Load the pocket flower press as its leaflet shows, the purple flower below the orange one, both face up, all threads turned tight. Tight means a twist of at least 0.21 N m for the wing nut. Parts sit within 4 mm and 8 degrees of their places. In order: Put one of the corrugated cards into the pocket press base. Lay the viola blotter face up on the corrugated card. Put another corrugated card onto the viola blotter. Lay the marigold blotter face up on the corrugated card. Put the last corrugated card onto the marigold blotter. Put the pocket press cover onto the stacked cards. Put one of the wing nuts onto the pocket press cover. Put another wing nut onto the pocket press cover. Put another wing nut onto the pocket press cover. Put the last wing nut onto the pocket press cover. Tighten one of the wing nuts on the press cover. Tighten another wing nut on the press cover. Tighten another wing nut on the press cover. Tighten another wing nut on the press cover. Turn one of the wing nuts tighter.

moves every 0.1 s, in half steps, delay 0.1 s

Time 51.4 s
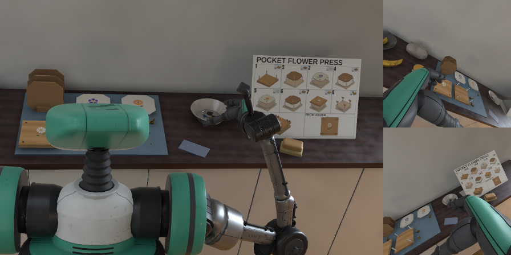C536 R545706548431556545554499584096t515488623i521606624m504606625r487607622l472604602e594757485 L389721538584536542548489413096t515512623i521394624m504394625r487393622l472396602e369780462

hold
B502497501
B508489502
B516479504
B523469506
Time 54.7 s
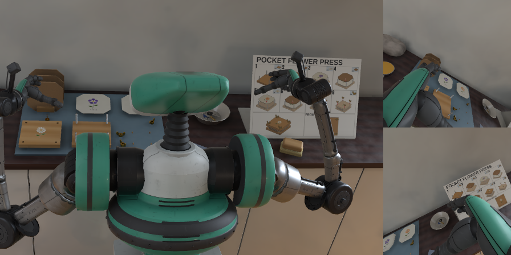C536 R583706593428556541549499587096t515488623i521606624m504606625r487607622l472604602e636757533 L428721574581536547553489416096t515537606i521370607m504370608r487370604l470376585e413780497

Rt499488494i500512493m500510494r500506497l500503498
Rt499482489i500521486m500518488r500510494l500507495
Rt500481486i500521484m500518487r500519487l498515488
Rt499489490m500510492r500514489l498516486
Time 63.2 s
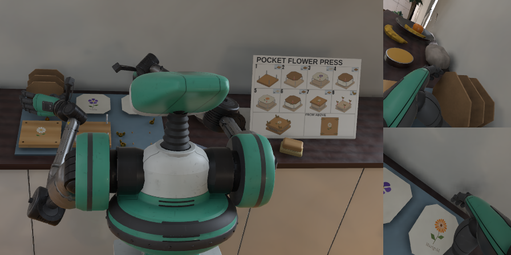C536 R485778667500600500486500599096t515472614i521621615m504622615r487623612l471619590e553733585 L404773646484534593599500517096t515527614i521379615m504378616r487378612l471382591e433787526

L500500508
hold
hold
Lt500495503i500505504m500506504r500506504l500504504
Lt500489506i500511507m500511507r500511507l501509508
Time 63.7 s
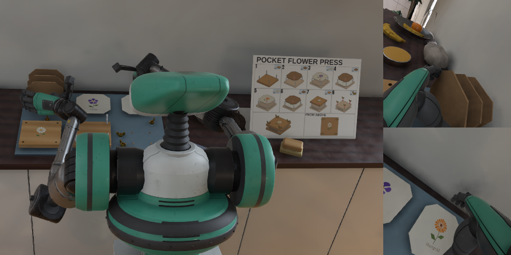C536 R485778667500600500486500599096t515472614i521621615m504622615r487623612l471619590e553733585 L404773647484534593599500517096t515526615i521380616m504380617r487380613l471383592e433786527

Lt500494503i500501500m500501500r500505504l501505504
Lt500495502i500501499m500499498r500502501l500502502
Lt500491503i500503500m500500498
Lt500493502r500503501
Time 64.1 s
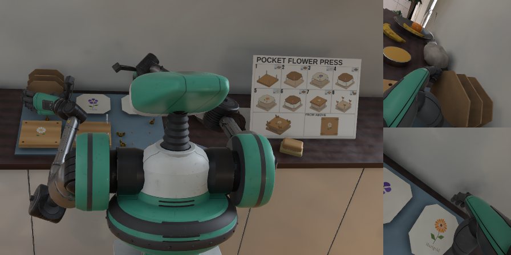C536 R485778667500600500486500599096t515472614i521621615m504622615r487623612l471619590e553733585 L404773647484534593599500517096t515521618i521383616m504383618r487385617l472389598e433786527

Lt500494502i500506503m500503501l500501500
Ll500502501
Li500506503
Lt500494503
Lm500502501
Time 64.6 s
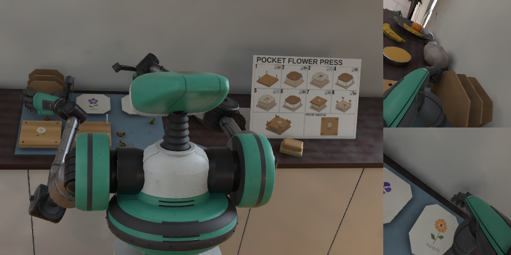C536 R485778667500600500486500599096t515472614i521621615m504622615r487623612l471619590e553733585 L404773647484534593599500517096t515520618i521384617m504384619r487386617l472391598e433786527

L501492498t500493503e492494500
L502480494
L502466492498502501500
L505456491495504503500
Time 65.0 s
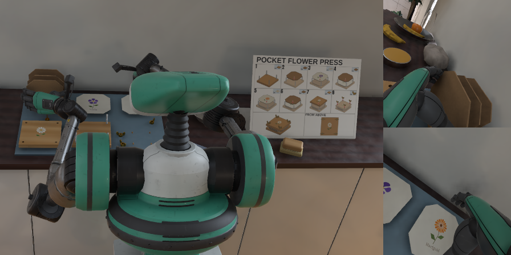C536 R485778667500600500486500599096t515472614i521621615m504622615r487623612l471619590e552732585 L404771646484534593599500517096t515521618i521384618m504385619r487387618l472391598e432785528

L509460488490510508500t500492503i499506503m500503502l500501501
L518480486482516514500
L523494484476520518500
L524500482474522518500
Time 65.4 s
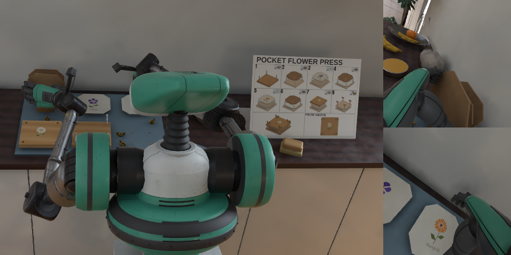C536 R485778667500600500486500599096t515472614i521621615m504622615r487623612l471619590e552732585 L407765644490542590599509507096t515521618i521384618m504385620r487388618l472391599e427784526

L526500482474522518500
L525498484474522518500e466484487
L526498482474522518500i500507503e466480489
L528498483474522518500e470482490
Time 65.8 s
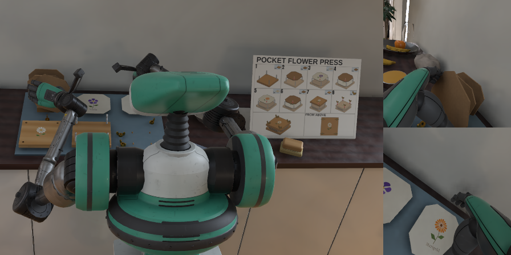C536 R485778667500600500486500599096t515472614i521621615m504622615r487623612l471619590e552732585 L412765640496556583597520491096t515521618i520384618m504385620r487388618l472392599e422782524

L530496481474522518500
L530496481476522518500
L528496483476522518500
L528498483474522518500
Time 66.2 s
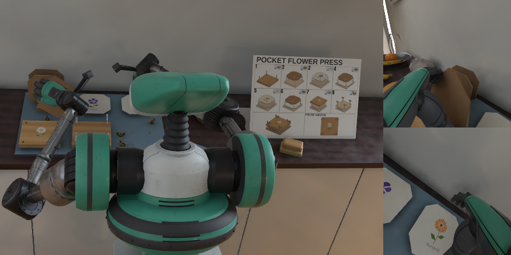C536 R485778667500600500486500599096t515472614i521621615m504622615r487623612l471619590e552732585 L419765636500572570589531468096t515521618i521384618m504385620r487388618l472392599e416777522

L530498481474522518500
L530498481474522518500
L529496483474522518500
L529496483474522518500
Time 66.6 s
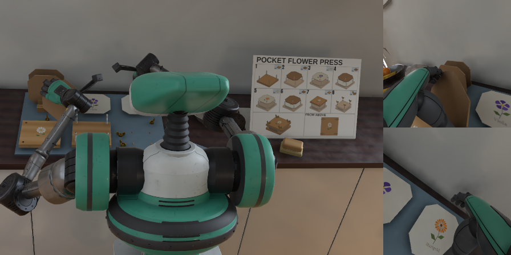C536 R485778667500600500486500599096t515472614i521621615m504622615r487623612l471619590e552732585 L426765631500584555578534448096t515521618i521384618m504385620r487388618l472392599e412773523

L532496482474522518500
L532498482474522518500
L532500482474522518500
L532502482474522518500
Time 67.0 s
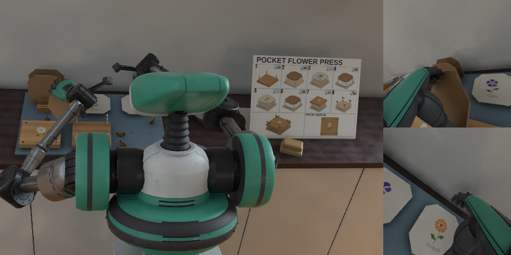C536 R485778667500600500486500599096t515472614i521621615m504622615r487623612l471619590e552732585 L432765627495592538563532429096t515521618i521384618m504385620r487388618l472392599e411769527

L531502484476520518500e494480521
L529502483476520518500i500508503m500502500
L529506483474522518500
L531508484474522518500
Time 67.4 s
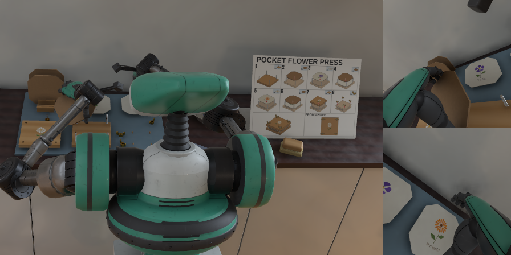C536 R485778667500600500486500599096t515472614i521621615m504622615r487623612l471619590e553733585 L438766623488596524549527417096t515521618i521384618m504385620r487388618l472392599e410766530

L531512486474522518500
L529516485474522518500
L529520485476522518500
L529520485476520518500
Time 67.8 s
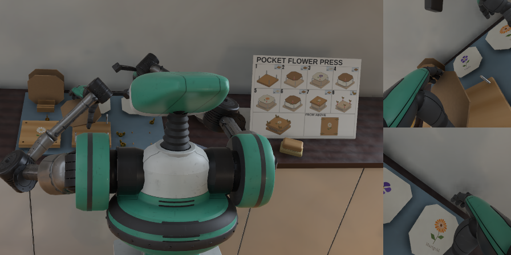C536 R485778667500600500486500599096t515472614i521621615m504622615r487623612l471619590e553733585 L445769619476597507529514405096t515521618i521385618m504385620r487388618l472392599e412764536

L525518486479518515500
L517514490485514510500
L510510494490508506500
L505504497
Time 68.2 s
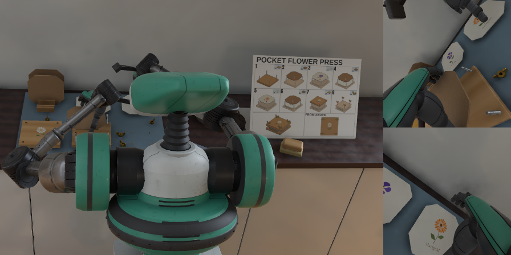C536 R485778667500600500486500599096t515472614i521621615m504622615r487623612l471619590e553733585 L449773616467594498517503401096t515521618i521385618m504385620r487388618l472392599e414763539

hold
L501498498500500500500
hold
L508500500501502498500
L520504503504502495500
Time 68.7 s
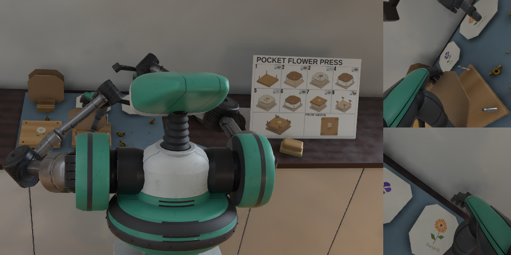C536 R485778667500600500486500599096t515472614i521621615m504622615r487623612l471619590e553733585 L450774616466594496515501401096t515521618i521385618m504385620r487388618l472392599e414763539

L522510502504502495500
L514514502
L506516500
L500514500
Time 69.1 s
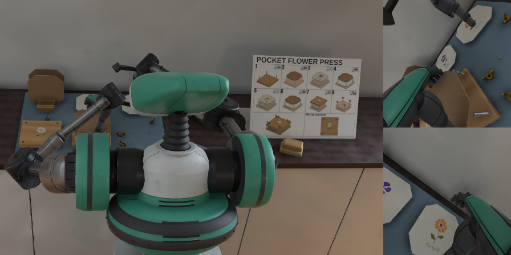C536 R485778667500600500486500599096t515472614i521621615m504622615r487623612l471619590e553733585 L453776616468595498514503401096t515521618i521385618m504385620r487388618l472392599e416765539

L500512500
L500510500
L501508498
hold
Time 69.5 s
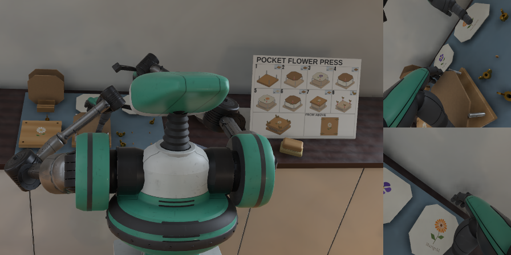C536 R485778667500600500486500599096t515472614i521621615m504622615r487623612l471619590e553733585 L453779616468595498514503401096t515521618i521385618m504385620r487388618l472392599e416766538

Lt500493502i500509503
hold
hold
hold
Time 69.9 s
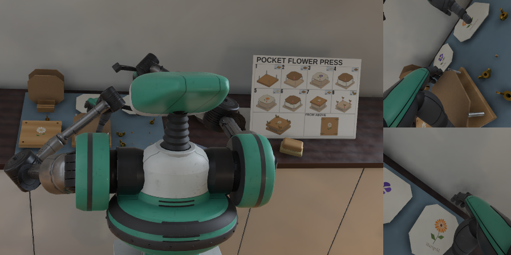C536 R485778667500600500486500599096t515472614i521621615m504622615r487623612l471619590e553733585 L453779616468595498514503401096t515520618i521385618m504385620r487388618l472392599e415766538

hold
L502498501
hold
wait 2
L500510500
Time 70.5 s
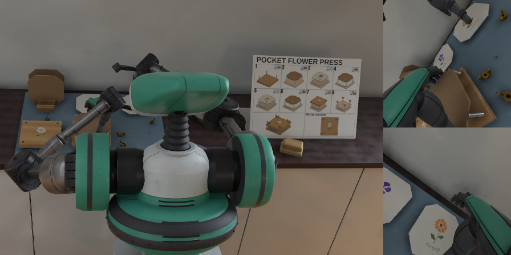C536 R485778667500600500486500599096t515472614i521621615m504622615r487623612l471619590e553733585 L453779616468595498514503401096t515520618i521384618m504385620r487388618l472392599e416766538

L500520500
L499524498
L501522498
L500518500
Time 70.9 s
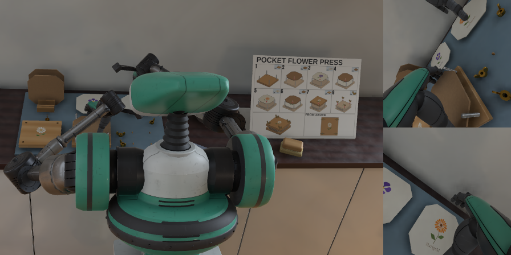C536 R485778667500600500486500599096t515472614i521621615m504622615r487623612l471619590e553733585 L453784616468595498514503401096t515520618i521384618m504385620r487388618l472392599e415767536

L500514500
L500508500
Lt499495502i500507504
Lt500498500i500502501m500501500
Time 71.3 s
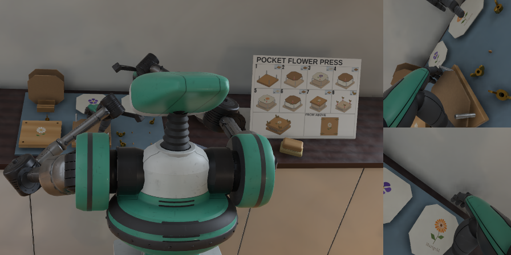C536 R485778667500600500486500599096t515472614i521621615m504622615r487623612l471619590e553733585 L453786616468595498514503401096t515520618i521384618m504385620r487388618l472392599e415768536

Lt500500499i500500499m500499500r500499500
Lt498501500i500499499m500498499r500498499l500498499
Lt501502499i500498498m500498498r500497498l500497498
L501500498t504503498i500498498m500498497r500497498l500497498
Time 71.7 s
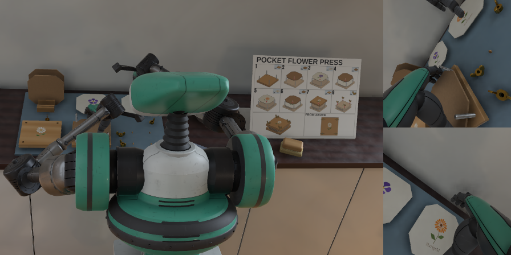C536 R485778667500600500486500599096t515472614i521621615m504622615r487623612l471619590e553733585 L453786616468595498514503401096t514522617i521382616m504383619r487386617l471389598e416768536

Lt500504497i500497497m500497497r500497497l500497498
Lt498504497i500498498r500495496l500496496
Lt498502498i500499500m500498499r500495497l500495496
Lt500501499
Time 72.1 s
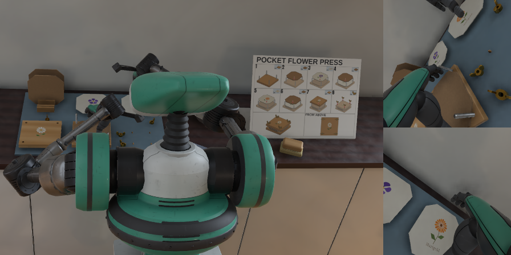C536 R485778667500600500486500599096t515472614i521621615m504622615r487623612l471619590e553733585 L453786616468595498514503401096t515526615i521380614m504380616r487381613l472387596e415768536

Lr500498499
Ll500497497
Lt500503499
R502496501500498500500 L500496500t500503499
R512484501500492500500 L500478500
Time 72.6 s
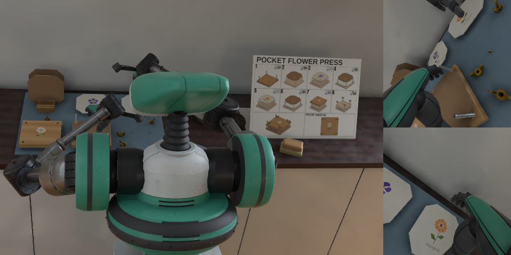C536 R485778667500600500485500599096t515472614i521621615m504622615r487623612l471619590e553733585 L453786616468595498514503401096t515527614i521379615m504379616r487378612l472384593e415768536

R527466501500484500500 L499460504501502498500t500501499i500499499m500499499r500499500l499498498
R545448504500476500500 L496450524502502494500
R555438505500472500500 L491454547501500490500m500499500e509476534
R549444503500474500500 L486476575500498485500
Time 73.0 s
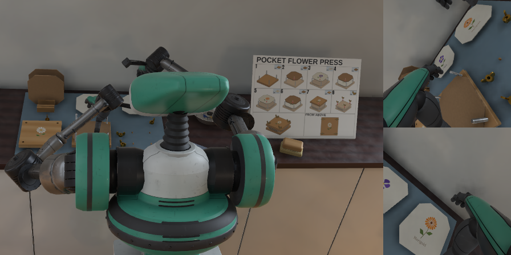C536 R492770668500600500472500596096t515472614i521621615m504622615r487623612l471619590e560731587 L453778620471596499513503401096t514526614i521379614m504378615r487377612l472383593e416766538

R534458503499480502500 L479498594501498482500
R516478502 L476512603501500480500
R506492500498496499500 L475512605504500478500l500498498
R501498498 L478512602504498478500
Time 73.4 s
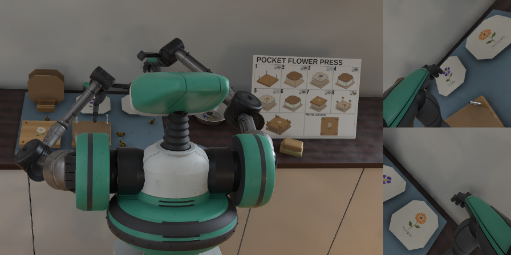C536 R498762669500600500461500592096t515472614i521621615m504622615r487623612l471619590e569729588 L449777640485599498514500401096t514526614i521379614m504378615r487377612l472383593e421763547

L478510596505498481500
L483508576504500486500
L488506553503500490500
L495502528504500495500
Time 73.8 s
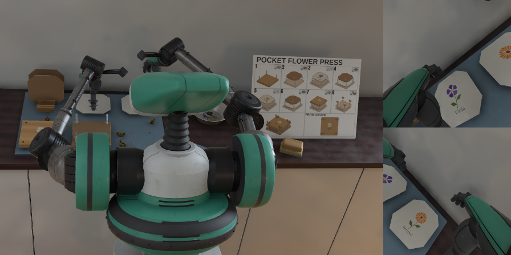C536 R498762669500600500461500592096t515472614i521621615m504622615r487623612l471619590e569729588 L446780658498600498515499401096t514527614i521379614m504378615r487377612l472382592e429758556

L497500510
hold
hold
L502516501
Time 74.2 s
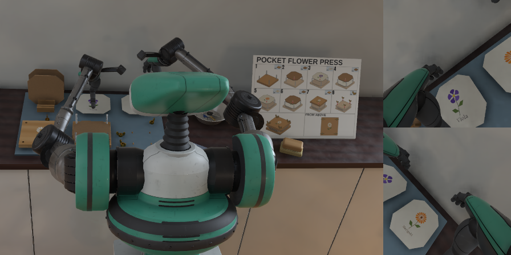C536 R498762668500600500461500592096t515472614i521621615m504622615r487623612l471619590e569729588 L445780661500600500515500401096t514527614i521379614m504378615r487377612l472382592e431756558

L504530499
R500500500 L504536499
L504530499
L502528499
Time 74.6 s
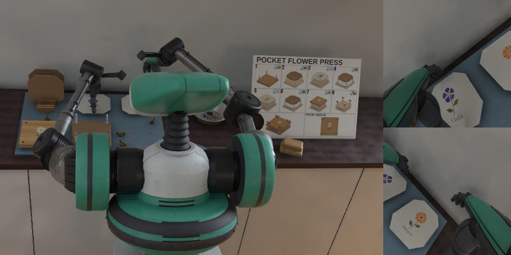C536 R498762669500600500461500592096t515472614i521621615m504622615r487623612l471619590e569729588 L446786661500600500515500401096t514527614i521379614m504378615r487377612l472382592e431758557

L500524500
L500514500
hold
hold
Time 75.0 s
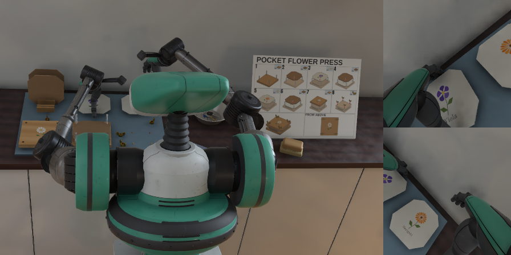C536 R498762669500600500461500592096t515472614i521621615m504622615r487623612l471619590e569729588 L446790661500600500515500401096t514527614i521379614m504378615r487377612l472382592e432760556

Lt502498502i500502502m500503502r500504503l500503503
Lt502495504i500507506m500505504r500506504l500505505
L500500500t501496503i500510507m500505504r500506504l500505505
Li500507504m500505503r500506504l500505504
Lt500501500i500502501m500507504
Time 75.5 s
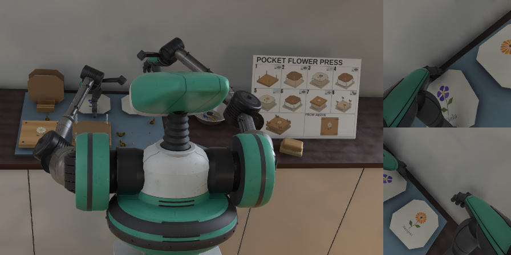C536 R498762669500600500461500592096t515472614i521621615m504622615r487623612l471619590e569729588 L446790661500600500515500401096t515524617i521384619m504381618r487383616l472387596e432760556

Lt500499500i500504502m500502501r500506503l500504502
Lt500494502i500505502m500503500
Lt500490504i500507503r500502501
Lt499491503m500504500r500502501
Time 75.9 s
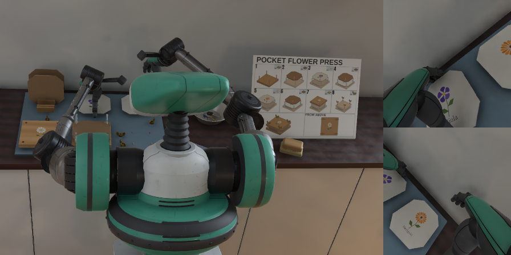C536 R498762669500600500461500592096t515472614i521621615m504622615r487623612l471619590e569729588 L446790661499600501515501401096t516524617i521386620m504382619r487388619l473395602e432760556

Lr501503501
Lt498494502i500508503r501504501
Lr501505502
hold
L499500498
L499486498
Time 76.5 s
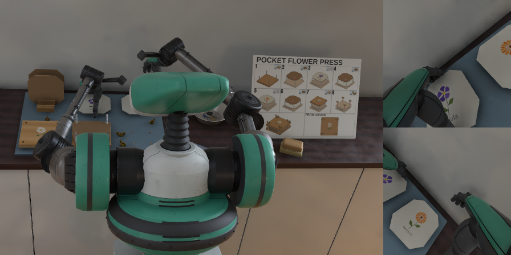C536 R498762668500600500461500592096t515472614i521621615m504622615r487623612l471619590e569729588 L446790661499600500515500401096t516522618i521385619m504385619r488387619l473396602e432760556

L499470498
L501452490e485484500
Re502490501 L498446477r500506502
L496440455t500494502i499504501m500504502r500500499l499494496
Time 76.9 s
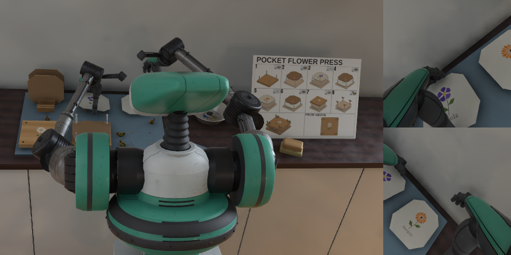C536 R498763669500600500461500592096t515472614i521621615m504622615r487623612l471619590e569728588 L446783659500600500515500401096t515517619i521392622m504386619r488390620l473396602e429758556

L495440436m500504503
L495460436t501503500i500495498m500501502r500496498
L497484466t500502500i500495499m500497499
L498498491t500504499i500495499m500498500l499497498
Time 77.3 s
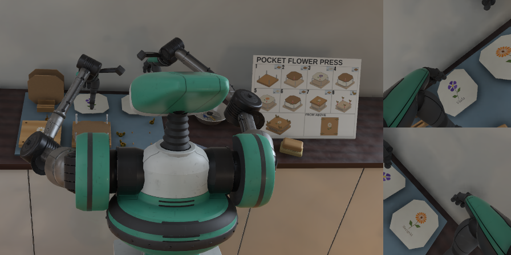C536 R498762668500600500461500592096t515472614i521621615m504622615r487623612l471619590e569728588 L445773648499600501515501401096t515514621i521393622m504389622r488389619l472392600e423759551

Lm500500501
hold
Lt500501499i500499499m500501500r500499500l500499499
L500504508500498500500t500505497i500494495m500494495r500493496l501495496
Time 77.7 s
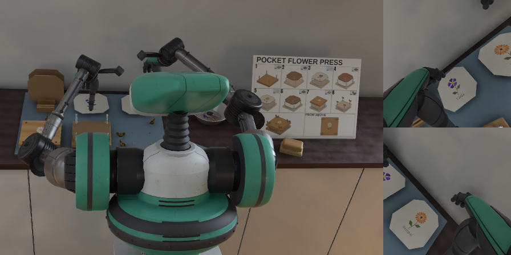C536 R498762669500600500461500592096t515472614i521621615m504622615r487623612l471619590e569728588 L444773647499600500515500401096t515518620i521388621m504387622r488387618l471390598e423759550

L498512522500494500500t503510494i500490493m500490493r500492495
L498520539501492498500t499508495r500493494
L496526553501488498500t497505497r500496497l499495496
L498526551501488498500t499502499
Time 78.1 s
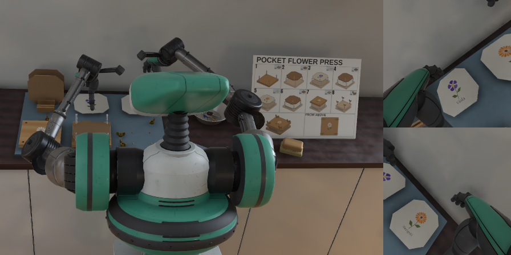C536 R498762669500600500461500592096t515472614i521621615m504622615r487623612l471619590e569728588 L444776653500600500520500402096t515527614i521379614m504378616r488379612l472385594e427758555

L500518539502492501500
L500510523502496501500
hold
L499500502
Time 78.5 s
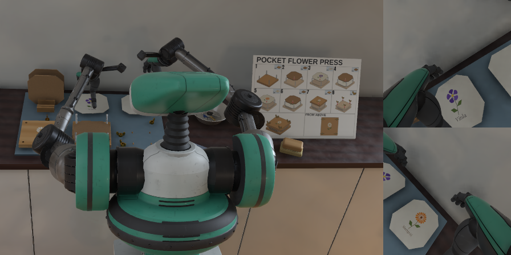C536 R498762669500600500461500592096t515472614i521621615m504622615r487623612l471619590e569728588 L444780661501600499525499403096t515528614i521378614m504378615r488377612l472383592e431756558

hold
hold
L501510498
L501526498
L500532500499498498500
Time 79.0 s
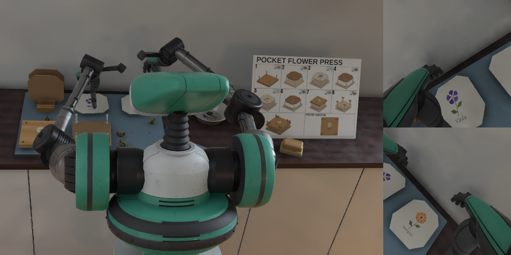C536 R498762669500600500461500592096t515472614i521621615m504622615r487623612l471619590e569728588 L444781661501600500525500403096t515529614i521378614m504378615r488377612l472383592e431756558

L500530500
L500528500
L501526498
L501516498
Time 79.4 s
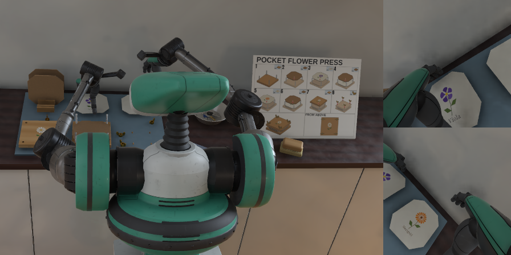C536 R498762669500600500461500592096t515472614i521621615m504622615r487623612l471619590e569728588 L444788661502600499526499403096t515529614i521378614m504378615r488377612l472383592e432759557

L500506500
hold
hold
Lt500499500i500502501m500501501r500502501l500502502
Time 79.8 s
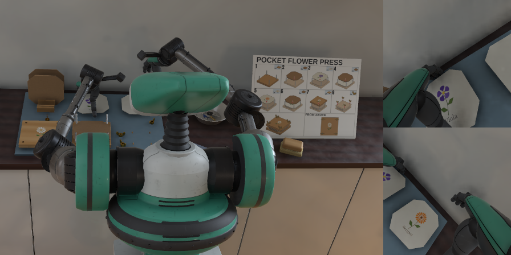C536 R498762669500600500461500592096t515472614i521621615m504622615r487623612l471619590e569728588 L444790661502600499526499403096t515528614i521378614m504378615r488378612l472383592e432760556

Lt500494503i500506504m500505504r500506504l500505505
Lt500492505m500505504
Lt500496503i500505504m500506504r500505503l500505504
Li500505503m500507504r500505503
Lt500502498i500501500m500502500r500505503
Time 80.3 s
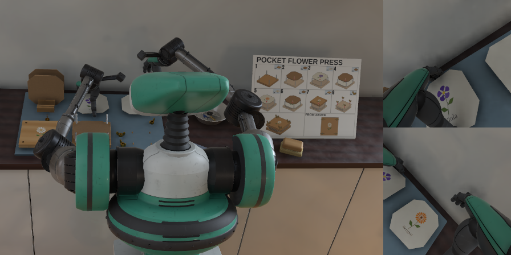C536 R498762669500600500461500592096t515472614i521621615m504622615r487623612l471619590e569728588 L444790661502600499526499403096t515523617i521383618m504381619r488383616l472389597e432760556

Lt500497500i500501500m500502500l500501501
Lt500491503i500502501m500503500r499500500
Lt500492503i500505502m500504501r500502501
Lt499493503i500508503m500507502l500502501
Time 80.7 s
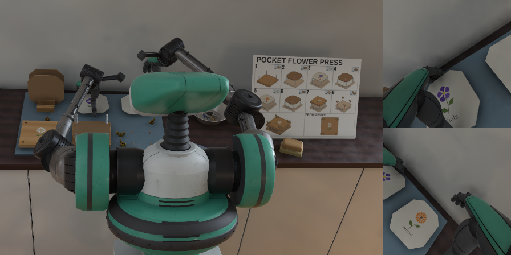C536 R498762669500600500461500592096t515472614i521621615m504622615r487623612l471619590e569728588 L444790661502600500526499403096t516522617i521384618m504382619r487386618l472391599e432760556

Lt499494503i500509504m500507503r501504502l500503502
Lr501505502
L501502498t500492503i500507503m500505502
Li500506502m500504501r500504501
L501492498
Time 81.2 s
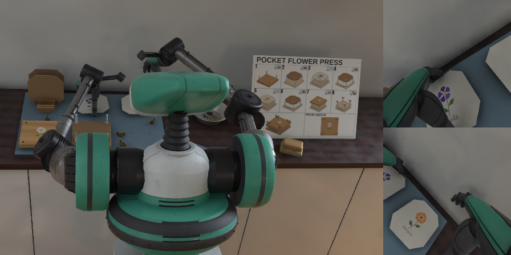C536 R498762669500600500461500592096t515472614i521621615m504622615r487623612l471619590e569728588 L444790661502600500526500403096t516522618i521386619m504384620r488387618l472394601e432760556

L501474498
L500456492500502500500
L499446481t497493502i500508503m500501501
L498442460500502500500
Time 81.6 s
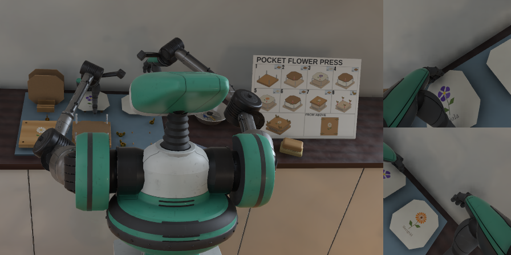C536 R498762669500600500461500592096t515472614i521621615m504622615r487623612l471619590e569728588 L444783660502600500525499403096t517521618i521385619m504386620r488386618l472394601e430758556

L497438441498504499500
L494450422498506499500e450508462
L494468409500506500500e446516448
L494486401500506500500e448522438
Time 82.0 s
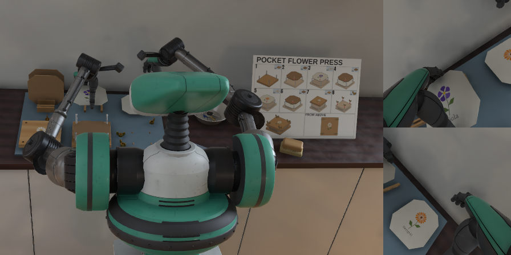C536 R498763669500600500461500592096t515472614i521621615m504622615r487623612l471619590e569728588 L443772646501600500522500402096t516521618i521385619m504386621r488386618l472394601e420760548

L494496399498506501500e452520433
L494504399498506501500
L495506403498506499500
L497508420498506499500
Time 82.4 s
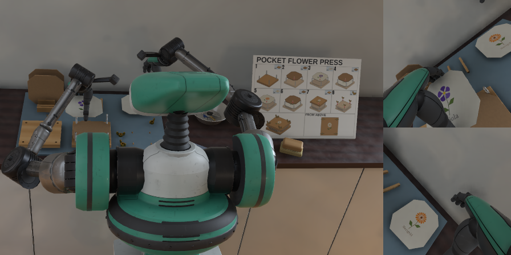C536 R498762669500600500461500592096t515472614i521621615m504622615r487623612l471619590e569728588 L442771627500600501518501402096t516521618i521385619m504386621r488386618l472394601e413764536

L497510441t498495502m500501500r501505502
L499508466496502499500
hold
L501500498
